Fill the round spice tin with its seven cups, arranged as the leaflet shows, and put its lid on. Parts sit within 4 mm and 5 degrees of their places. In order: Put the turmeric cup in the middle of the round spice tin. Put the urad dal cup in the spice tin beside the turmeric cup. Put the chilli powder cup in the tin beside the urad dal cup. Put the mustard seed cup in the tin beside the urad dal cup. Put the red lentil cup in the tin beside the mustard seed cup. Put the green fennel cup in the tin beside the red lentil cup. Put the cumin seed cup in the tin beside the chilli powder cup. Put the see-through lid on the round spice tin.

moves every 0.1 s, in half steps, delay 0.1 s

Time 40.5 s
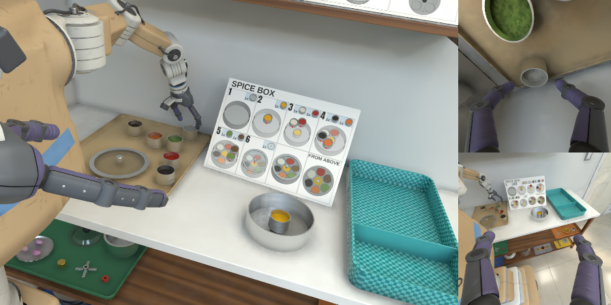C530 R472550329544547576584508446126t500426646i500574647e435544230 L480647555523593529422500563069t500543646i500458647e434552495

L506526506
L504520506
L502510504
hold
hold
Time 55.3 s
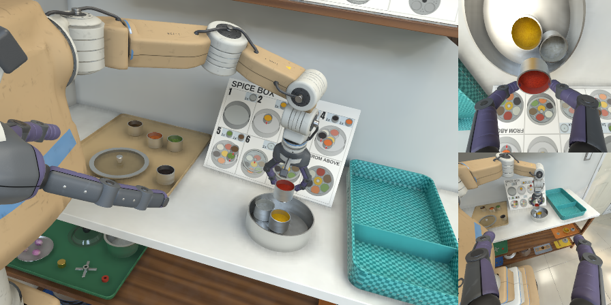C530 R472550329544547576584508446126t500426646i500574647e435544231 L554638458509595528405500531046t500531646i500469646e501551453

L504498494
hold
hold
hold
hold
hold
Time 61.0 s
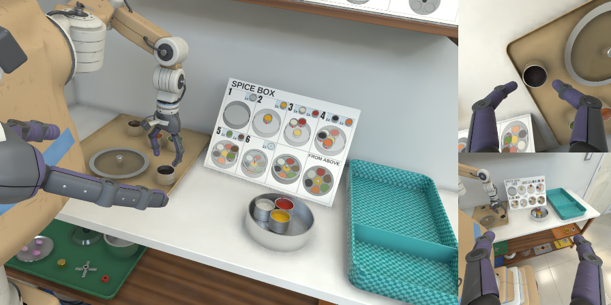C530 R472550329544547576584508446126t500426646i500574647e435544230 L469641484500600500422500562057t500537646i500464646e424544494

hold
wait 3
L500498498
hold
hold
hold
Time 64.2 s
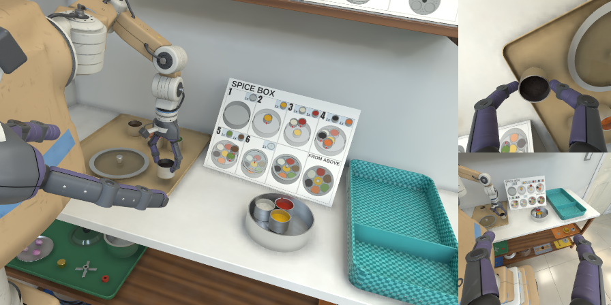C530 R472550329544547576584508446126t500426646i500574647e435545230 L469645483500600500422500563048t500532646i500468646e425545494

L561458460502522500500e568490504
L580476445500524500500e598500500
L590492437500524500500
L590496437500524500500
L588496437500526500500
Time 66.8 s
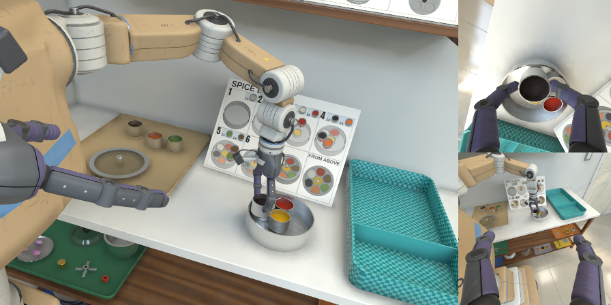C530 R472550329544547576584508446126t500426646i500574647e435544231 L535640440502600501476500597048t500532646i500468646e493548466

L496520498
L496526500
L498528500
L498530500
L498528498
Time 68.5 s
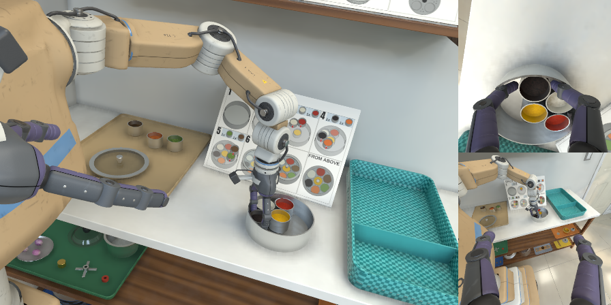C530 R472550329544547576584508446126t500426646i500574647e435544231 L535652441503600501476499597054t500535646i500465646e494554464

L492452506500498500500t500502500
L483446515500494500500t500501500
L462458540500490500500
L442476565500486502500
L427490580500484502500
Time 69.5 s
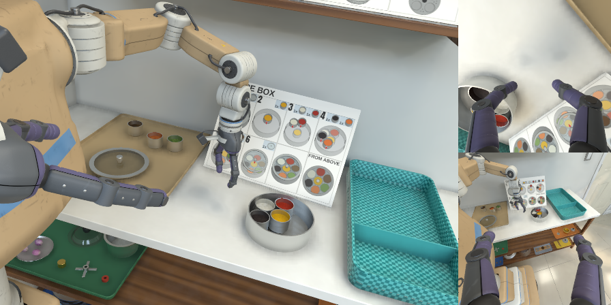C530 R472550329544547576584508446126t500426646i500574647e435544230 L510641469502600500457500591057t500537646i500463646e467550487

L421496587500482502500e410504527
L421498587500482502500
L421500587500482502500
L421498587500484500500
L421496587502484500500
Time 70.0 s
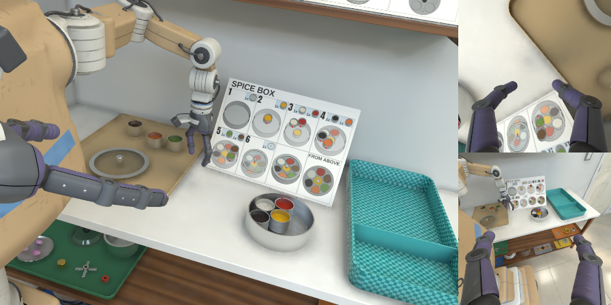C530 R472549329544547576584508446126t500426646i500574647e435544230 L490641492501600500443501582057t500537646i500463646e443550494

L423496585502484500500
L425498584500482502500e458478499
L421498587500482502500
L423496585502484500500
L423498583502484500500
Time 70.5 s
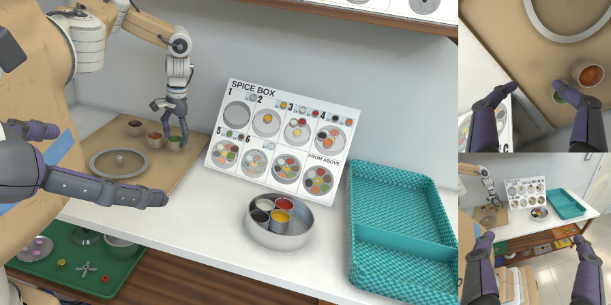C530 R472550329544547576584508446126t500426646i500574647e435544230 L470641515500600500432501573057t500537646i500463646e428546495

L431498574500486500500
L442496565500486500500
L457496547502490500500
L468498534502494502500
L475498522502496502500
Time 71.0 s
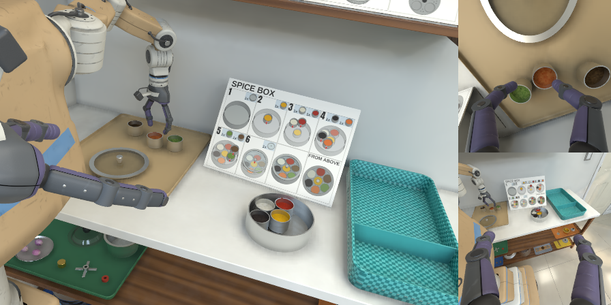C530 R472550329544547576584508446126t500426646i500574647e435545230 L455641532501600499424501565057t500537646i500463646e425544494

L481496517502496500500
L487496509
hold
hold
hold
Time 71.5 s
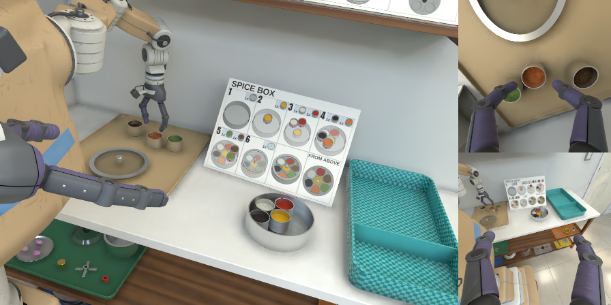C530 R472550329544547576584508446126t500426646i500574647e435545230 L452641535500600500422500563057t500537646i500463646e426545494

hold
L498512496t500506500i500494500
L498528496
L498536496
L498534496t500502500
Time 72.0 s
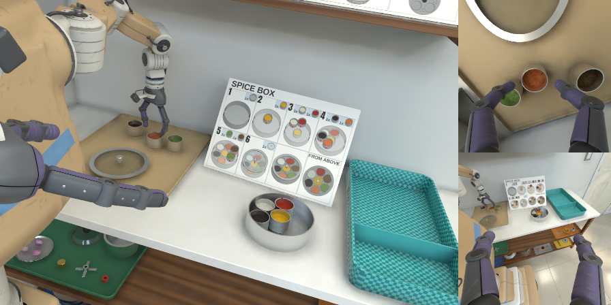C530 R472550329544547576584508446126t500426646i500574647e435544230 L452646535500600500422500563067t500542646i500459646e427547495

L498530496
L498524498
L498514500
hold
hold
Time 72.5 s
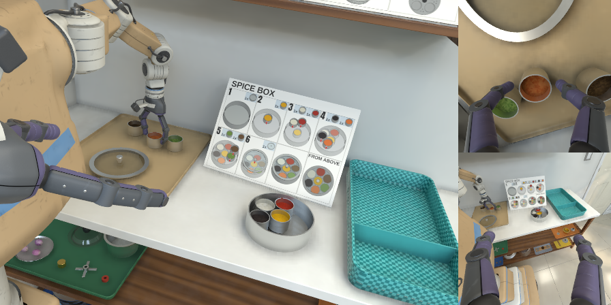C530 R472550329544547576584508446126t500426646i500574647e435544230 L452653534500600500422500563069t500543646i500458646e429551495

hold
Lt500488500i500512500
hold
Lt500488500i500512500
Lt500498500i500504500
Lt500495499i500508499
Lt500492498i500513497
hold
Lt500490498i500514497
L498486498
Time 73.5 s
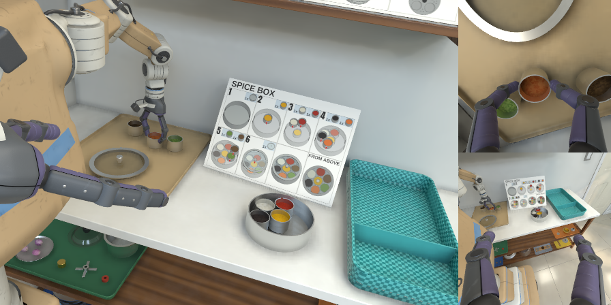C530 R472550329544547576584508446126t500426646i500574647e435544230 L452653534500600500422500563048t500532646i500468646e429551495

L498470498
L496454498
L498442496500498500500
L509440483498496500500
L530444462498494500500e486480497
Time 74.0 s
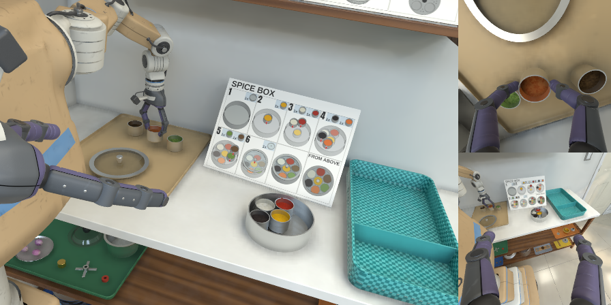C530 R472550329544547576584508446126t500426646i500574647e435545230 L452644534500600501422500563047t500532646i500468646e426546494

L550460439500492500500
L563480424500492500500
L571492416498492500500e518496503
L575496412498492500500e536496504
L571498414498492500500e540496504
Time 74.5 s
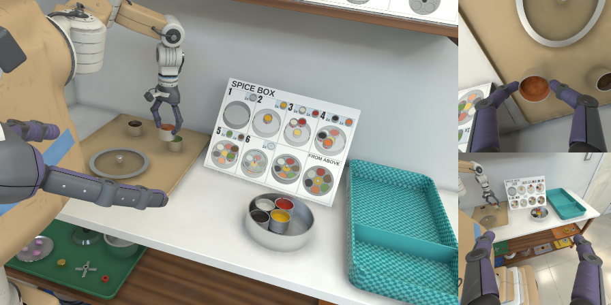C530 R472550329544547576584508446126t500426646i500574647e435544230 L466636519500600501418500558047t500532646i500468646e425543494

L573498412498490498500e548500503
L571496414498490500500e554504503
L573496412498492500500e566510500
L573496414500492500500e572508496
L569498414500490500500e579510491
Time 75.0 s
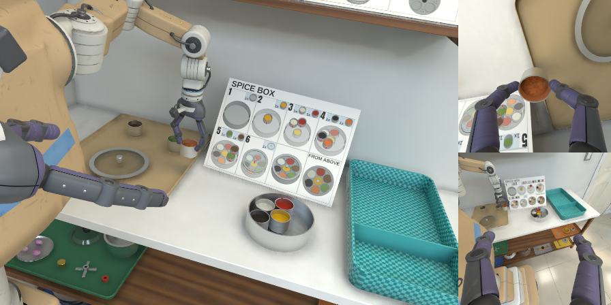C530 R472549329544547576584508446126t500426646i500574647e435544230 L486636496500600500414500551047t500532646i500468646e438543495

L571498412498490500500e581518487
L573496414498492498500
L571496416500492498500
L571496414500492498500
L573496412500490500500
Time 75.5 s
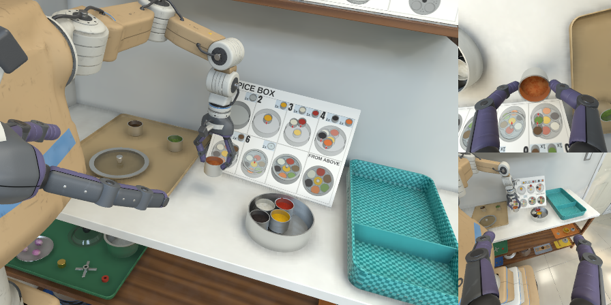C530 R472550329544547576584508446126t500426646i500574647e435544230 L506637474500600500410500544047t500532646i500468646e459548491

L571496414500490500500
L571498412500492500500e590508441
L569498414500492498500e586494435
L571496416500492498500e583486427
L569498416500492498500e581484419
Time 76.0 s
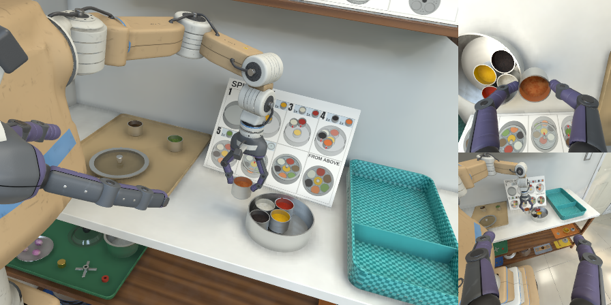C530 R472550329544547576584508446126t500426646i500574647e435544230 L525637452500600500407500536047t500532646i500468646e482551477

L565498422500492498500e571478416
L554498435500492498500e555480423
L543496449e542486434
L530498462500496498500
L520498471
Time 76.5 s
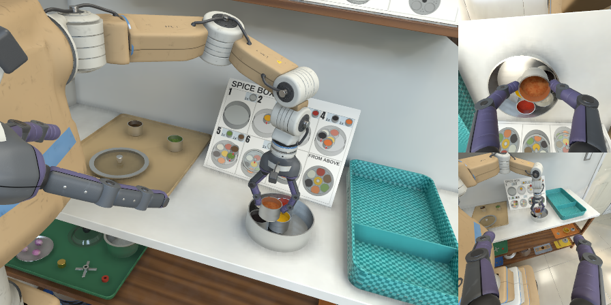C530 R472550329544547576584508446126t500426646i500574647e435544230 L542637433500600500404500530047t500532646i500468646e499547457

L513500479
L509500487
L504498492
hold
L496496498500498500500
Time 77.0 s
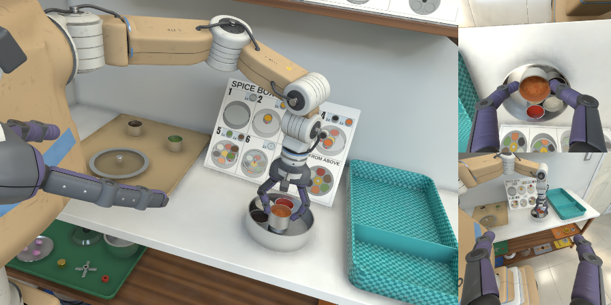C530 R472550329544547576584508446126t500426646i500574647e435544230 L546638429500600500404500528047t500532646i500468646e502547451

hold
hold
L494504502504500498500
L492512502508500496500
L492514500
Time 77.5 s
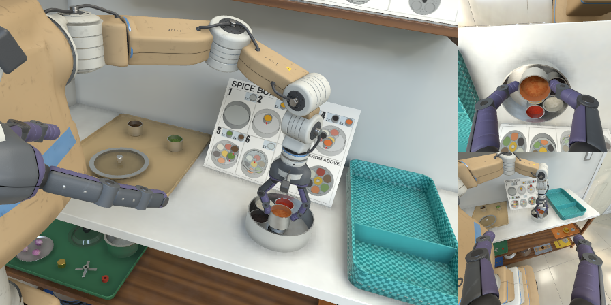C530 R472550329544547576584508446126t500426646i500574647e435544230 L546639429500600501404500527047t500532646i500468646e502548451

L494516498
L496520498
L496526500
L496528502
L498528500
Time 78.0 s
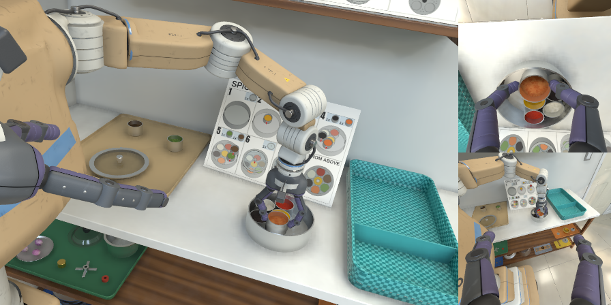C530 R472550329544547576584508446126t500426646i500574647e435544230 L545645429501600503404500528047t500532646i500468646e502551450

L498528500
L498524498
L496518500
L496510500
hold
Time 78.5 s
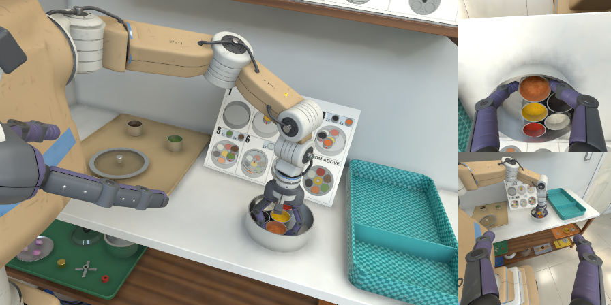C530 R472550329544547576584508446126t500426646i500574647e435544230 L546652429501600503404500527047t500532646i500468646e503555448

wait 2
Lt500493499i500511498
L496496500t500498500i500504500
Lt500501500i500499500
L498492500t500503500i500497500
L498480500t500504500i500496500
L496466500
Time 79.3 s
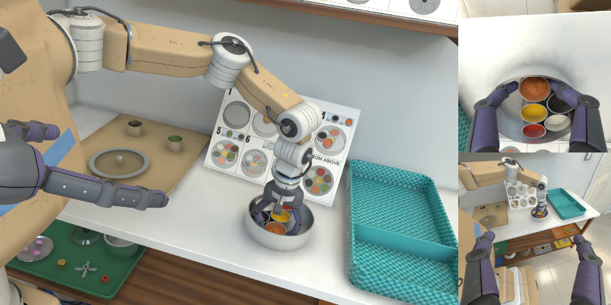C530 R472550329544547576584508446126t500426646i500574647e435544230 L545651429501600503404500528053t500535646i500465647e502555448

L492454504502502500500t500503500
L487448511502504500500
L470458536504504498500t500501500
L452474561504506498500
L441486577506508498500e458484572
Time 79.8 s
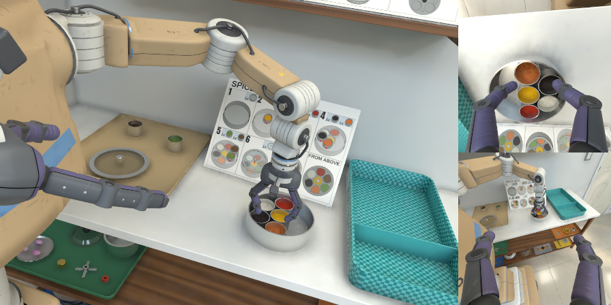C530 R472550328544547576584508446126t500426646i500574647e435544230 L540642436503600506405501531058t500538646i500464647e498549459

L435494584506510498500
L433498586506508498500
L431498588506508496500
L431498588508508496500
L433498586508510498500
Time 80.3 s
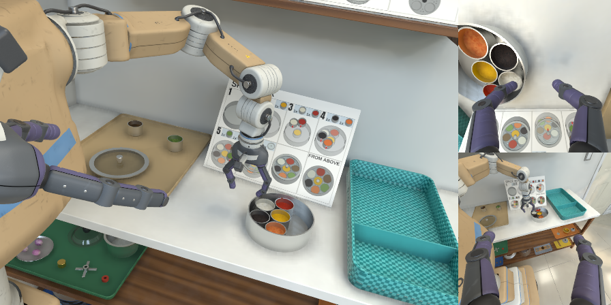C530 R472550329544547576584508446126t500426646i500574647e435544230 L523641459507599511408502538058t500538646i500464647e480548479

L433498588508510498500
L433498588506508496500
L433498586506508496500
L433498586508508496500
L431498588508508496500e400516526
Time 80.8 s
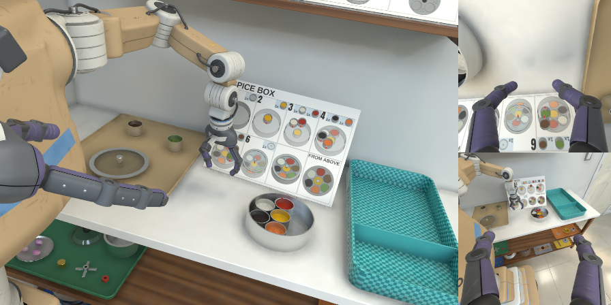C530 R472550329544547576584508446126t500426646i500574647e435544230 L508642480510598516411502545058t500538646i500464647e461550490

L433498586508508498500e398518522
L433498586506510498500
L433498588508510496500
L431498588508508496500
L433498586508508496500
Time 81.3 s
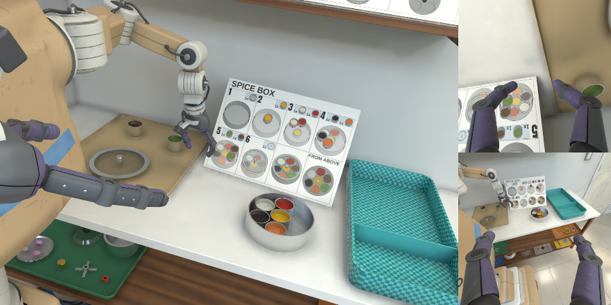C530 R472550329544547576584508446126t500426646i500574647e435544230 L489642506515597521415501553058t500538646i500464647e429553495

L433498586508508496500e427502490
L437498580508508496500
L446496569506508496500
L452496559506508496500
L463496546
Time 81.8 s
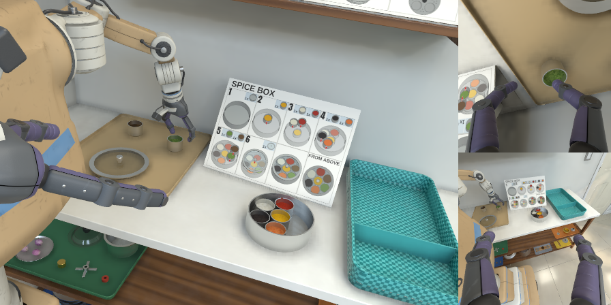C530 R472550329544547576584508446126t500426646i500574647e435544230 L474642526519595525420500559058t500538646i500464647e414552492

L472498532502502498500
L479498523502502498500
L485498517
L489496509
L496496502502500500500
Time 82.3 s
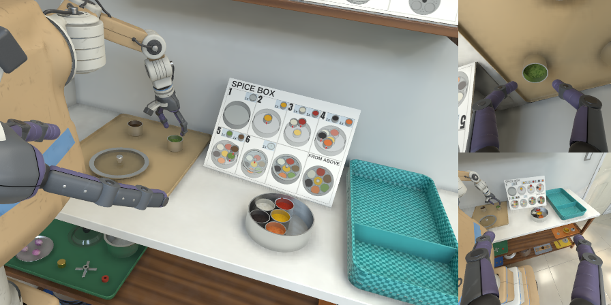C530 R472550329544547576584508446126t500426646i500574647e435545230 L469642532520594526421500561058t500538646i500464647e412551491

L498496500
hold
L498500500t500506500i500494500
L502512502
L504526504
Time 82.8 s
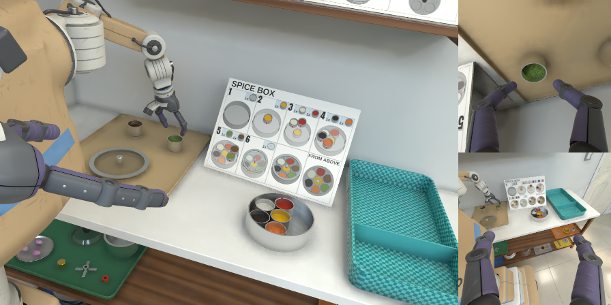C530 R472550329544547576584508446126t500426646i500574647e435544230 L469643532520594527421500561063t500540646i500461647e411551491

L506532506i500497500
L506532506
L506528506
L504524504e514524501
L502512502
